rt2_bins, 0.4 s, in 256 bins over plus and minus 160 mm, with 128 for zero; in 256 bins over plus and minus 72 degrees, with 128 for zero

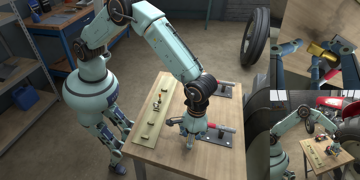R 525 -226 64, 0 -1 -100, 1 100 -1, 43, tips 0 -39 146, 22 12 147, -22 13 147. Base. Camera 520 -659 671, -33 68 -65, 93 36 -9

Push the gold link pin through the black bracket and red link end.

0 128 132 128 128 128 128 222 128 140 128 132 131 128 124 130 128 128 128 128
